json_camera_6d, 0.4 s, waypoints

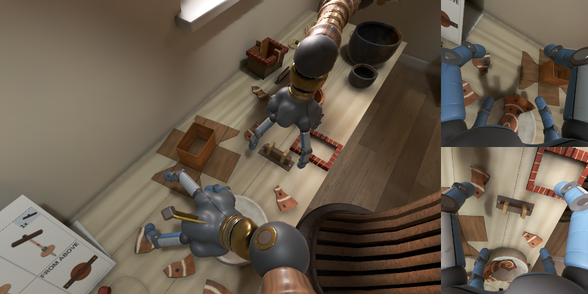R 192 -36 717, 1 51 86, 34 81 -48, 185, tips 0 -103 179, 103 0 179, 0 102 179, -103 0 179. L -88 143 558, -60 -1 80, -32 -91 -25, 146, tips 0 83 179, 82 0 179, 0 -82 179, -83 0 179. Base. Camera 720, -2 -55 -83
{"right": {"position": [0.192, -0.036, 0.717], "rotation": [0.940, -0.300, 0.166, 0.342, 0.806, -0.484], "gripper": 0.185, "thumb": [0.000, -0.103, 0.179], "index": [0.103, 0.000, 0.179], "middle": [0.000, 0.102, 0.179], "ring": [-0.103, 0.000, 0.179]}, "left": {"position": [-0.088, 0.143, 0.558], "rotation": [-0.735, 0.405, -0.544, -0.318, -0.914, -0.250], "gripper": 0.146, "thumb": [0.000, 0.083, 0.179], "index": [0.082, 0.000, 0.179], "middle": [0.000, -0.082, 0.179], "ring": [-0.083, 0.000, 0.179]}, "base": [0.000, 0.000, 0.000]}

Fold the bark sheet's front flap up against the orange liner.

{"right": {"position": [0.235, -0.036, 0.736], "rotation": [0.998, -0.056, 0.007, 0.051, 0.851, -0.523], "gripper": 0.185, "thumb": [0.000, -0.103, 0.179], "index": [0.103, 0.000, 0.179], "middle": [0.000, 0.102, 0.179], "ring": [-0.103, 0.000, 0.179]}, "left": {"position": [-0.075, 0.146, 0.557], "rotation": [-0.752, 0.289, -0.593, -0.228, -0.957, -0.177], "gripper": 0.146, "thumb": [0.000, 0.083, 0.179], "index": [0.082, 0.000, 0.179], "middle": [0.000, -0.082, 0.179], "ring": [-0.083, 0.000, 0.179]}, "base": [0.000, 0.000, 0.000]}
